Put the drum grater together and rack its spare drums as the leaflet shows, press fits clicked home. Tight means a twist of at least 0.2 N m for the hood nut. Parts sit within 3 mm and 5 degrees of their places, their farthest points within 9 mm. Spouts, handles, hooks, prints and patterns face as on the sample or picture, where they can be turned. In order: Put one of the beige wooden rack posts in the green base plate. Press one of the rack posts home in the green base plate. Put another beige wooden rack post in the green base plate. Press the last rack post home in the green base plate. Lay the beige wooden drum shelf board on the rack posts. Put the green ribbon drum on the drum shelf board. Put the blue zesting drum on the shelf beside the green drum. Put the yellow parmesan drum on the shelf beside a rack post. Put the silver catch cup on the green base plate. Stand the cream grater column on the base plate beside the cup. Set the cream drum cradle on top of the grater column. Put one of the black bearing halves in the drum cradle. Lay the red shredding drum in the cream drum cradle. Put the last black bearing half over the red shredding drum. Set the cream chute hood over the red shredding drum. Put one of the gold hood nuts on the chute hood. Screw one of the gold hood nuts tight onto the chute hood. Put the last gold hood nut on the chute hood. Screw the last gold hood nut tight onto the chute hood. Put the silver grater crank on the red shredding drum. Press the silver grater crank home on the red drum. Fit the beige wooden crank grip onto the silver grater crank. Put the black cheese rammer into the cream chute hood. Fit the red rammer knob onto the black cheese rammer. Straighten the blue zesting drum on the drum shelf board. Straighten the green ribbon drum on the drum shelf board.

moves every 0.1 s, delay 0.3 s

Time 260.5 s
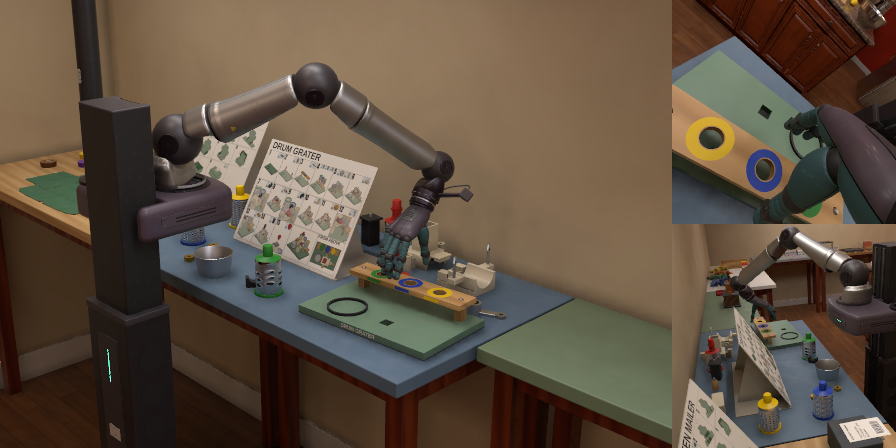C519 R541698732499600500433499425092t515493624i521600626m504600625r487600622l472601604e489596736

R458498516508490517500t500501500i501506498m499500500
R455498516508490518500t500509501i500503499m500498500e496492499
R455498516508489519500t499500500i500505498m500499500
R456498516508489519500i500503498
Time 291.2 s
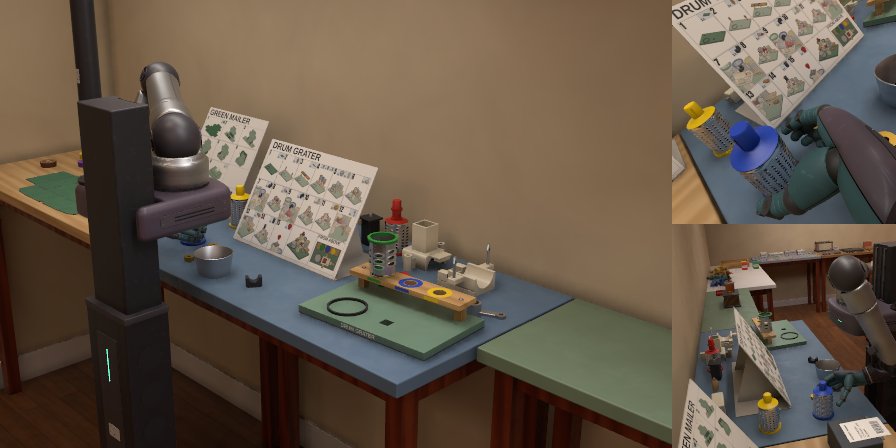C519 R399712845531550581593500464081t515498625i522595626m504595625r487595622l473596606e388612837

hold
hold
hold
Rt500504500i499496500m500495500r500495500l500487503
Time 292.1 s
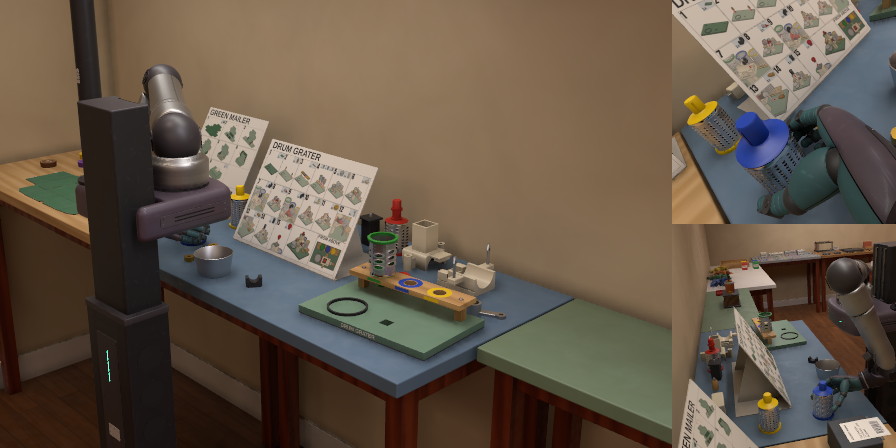C519 R400714848531550581593500464074t515502625i521591626m504590625r487591621l473584609e389613837

Rt500503500i500496500m500495500r500495500l500495500
Rt500503500i500496500m500495500r500495500
Rt500504500i500496500m500495500r500495500l500496500
Rt500504500i500496500m500495500r500495500l500495500
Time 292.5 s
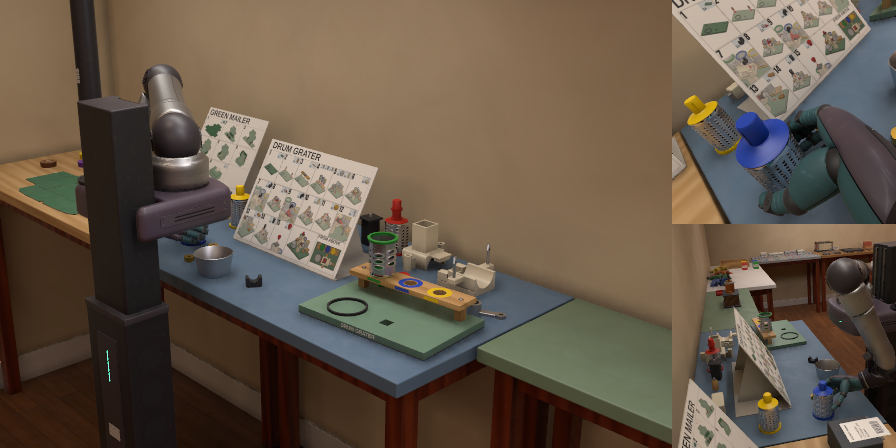C519 R400714848531550581593500464066t515505625i521587626m504585625r488585621l473579609e389613837

Rt500499500i500495500m499500500r500495500l500495500
Ri500495500m500501500r500495500l500495500
Rt500505500i500498500m500498500r500498500l500506500
Rt501518499i500495499m500495499
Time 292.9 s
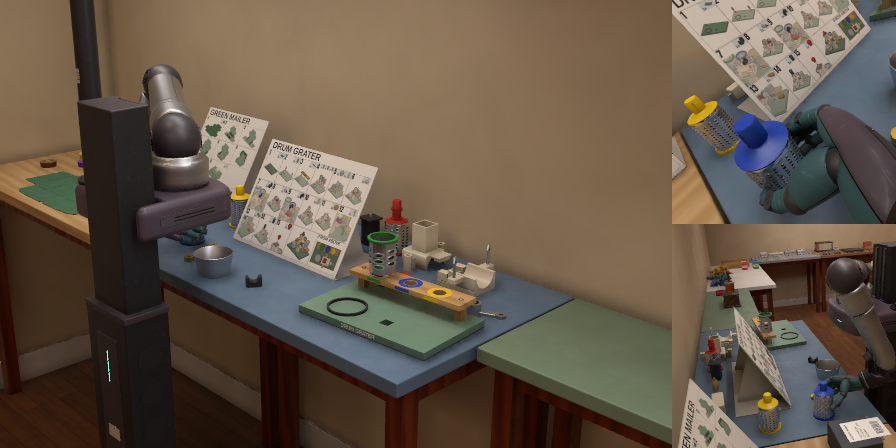C519 R400714848531550581593500464060t515507625i521582626m504581626r488578622l472573609e389613837

Rt501529496i500490498m500492498r500497500
Rt501531495i500486498m500492498r500496499
Rt501531495i500483498m500489498l500499500
Rm500488498l500497500
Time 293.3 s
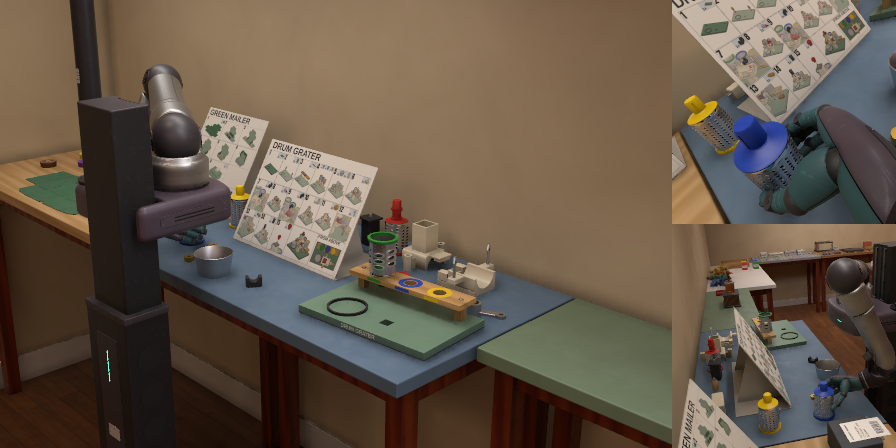C519 R400714848531550581593500464058t516508625i521581625m504580626r487577622l472577609e389613837

hold
hold
R500497499
R500494499
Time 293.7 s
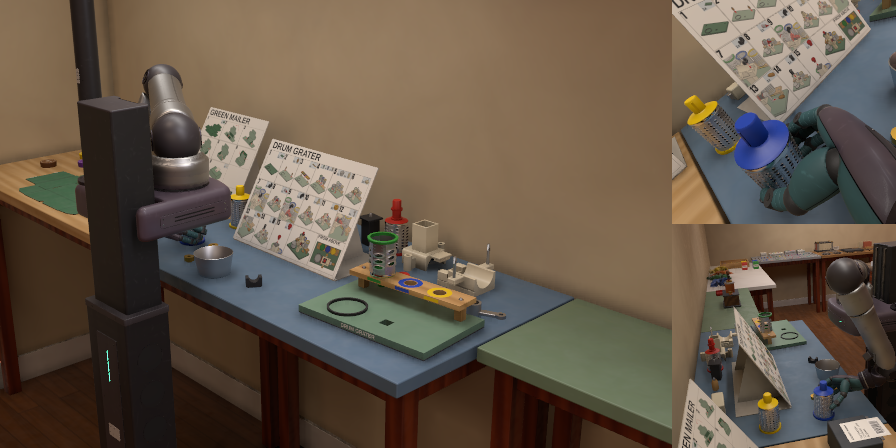C519 R400714848531550581593500464056t516509625i521580625m504580625r487576621l472575609e389613837

R503488498500500501500
R508482496499502503500
R518478493497504506500t500531495m501489498
R528477490495507510500
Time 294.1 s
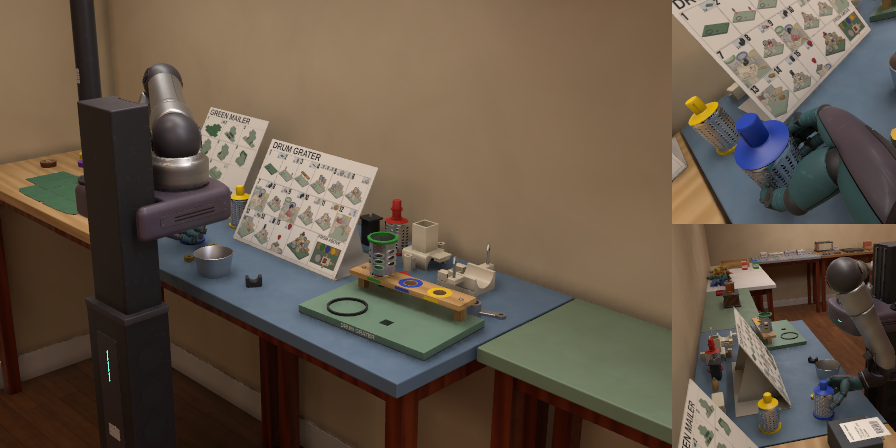C519 R400713848531550581593500464056t516509625i521580625m504580626r487576621l472575609e389611837

R537479486493510514500
R543481483491511516500
R546482482490512518500e572452479
R548483482490513518500
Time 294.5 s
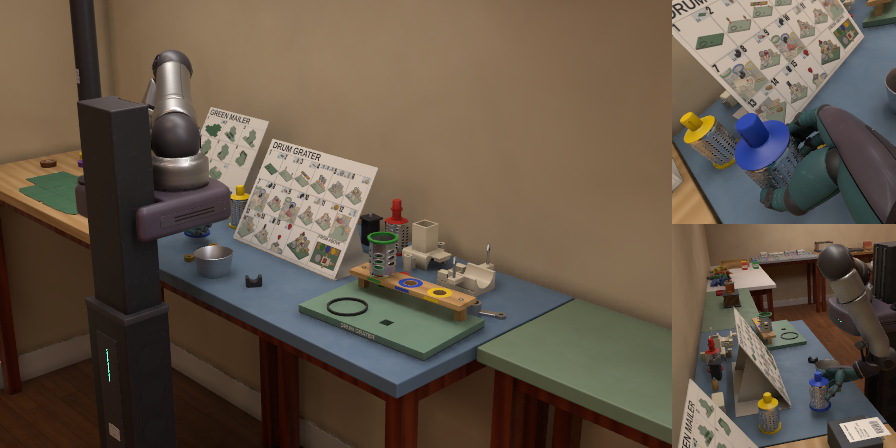C519 R407706845531557576590507458056t516509625i521580625m504580626r487576621l472575609e400600836

R549483482490513518500
R549484481491513518500
R548484481491512518500
R549484481491513518500
